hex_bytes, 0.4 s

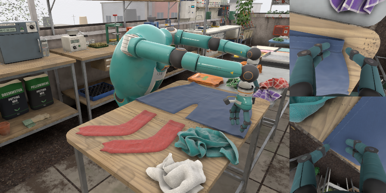R 406 475 781, 0 100 0, -8 0 100, 40, tips 0 -29 145, 12 28 147, -12 28 147. L 612 479 1163, 0 100 1, 83 0 -56, 39, tips 0 29 146, 12 -28 146, -12 -28 146. Base. Camera 1317, 0 39 92, 100 1 0

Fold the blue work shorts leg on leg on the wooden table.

8087F38CA800800800ADC8008008008008008008008008007F57FB8D9800800800AEF800800800800800800800800800800800800
